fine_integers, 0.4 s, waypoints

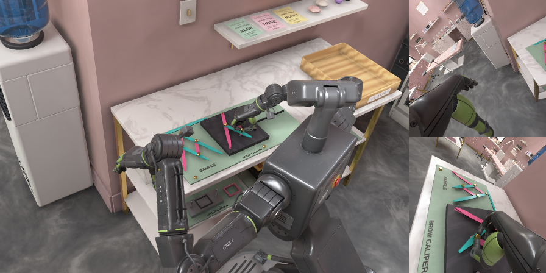R 402 -270 51, 1 -1 -100, 80 59 0, 3, tips 18 33 106, 18 58 108, 6 45 64, -10 41 58, -22 41 52. L 344 373 357, 0 0 -100, -100 0 0, 96, tips 15 12 123, 21 -106 124, 4 -106 125, -13 -107 122, -28 -104 102. Base. Camera -244 932 1289, 41 -60 -69, -78 -62 7
40162,-26998,5095,14104,27981,-75,290,1768,3347,10621,1833,5808,10772,623,4466,6438,-1029,4129,5781,-2170,4107,5230,34391,37277,35676,22205,-22210,-1,9600,1502,1196,12309,2111,-10564,12424,401,-10618,12530,-1256,-10691,12154,-2816,-10436,10223,0,0,0

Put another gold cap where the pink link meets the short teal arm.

40112,-27048,4332,14151,28058,-17,42,1834,3593,10500,1933,5508,10629,623,4476,6442,-952,4077,5842,-2123,4067,5246,34384,37245,35685,22210,-22209,-3,9600,1500,1196,12309,2111,-10564,12424,401,-10618,12530,-1256,-10692,12154,-2816,-10436,10223,-1,31,3
